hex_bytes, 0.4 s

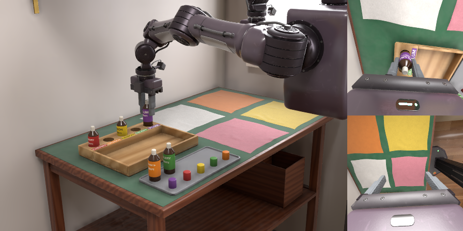R 282 336 1609, 0 100 0, 75 0 -66, 110. L -105 509 1528, -1 100 1, 75 1 -66, 33. Base. Camera 598, -1 33 95, 100 3 0

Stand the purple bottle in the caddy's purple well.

7FF80080080080080000080A80687F800800800FEC800800800
